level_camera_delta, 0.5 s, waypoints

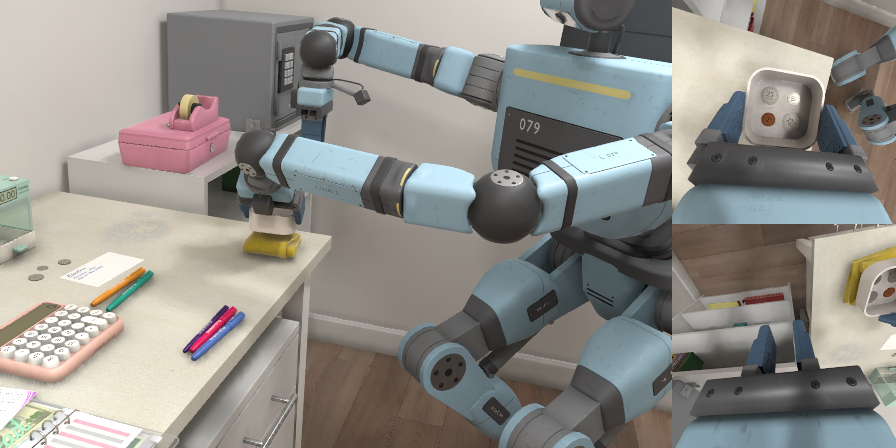R -26 313 1373, -1 100 -1, -22 -1 -97, 24. L -87 410 1189, 12 76 63, 98 0 -19, 85. Camera 494, 2 34 94, 100 -6 0

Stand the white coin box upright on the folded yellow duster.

R500500500 L501514498500500500497
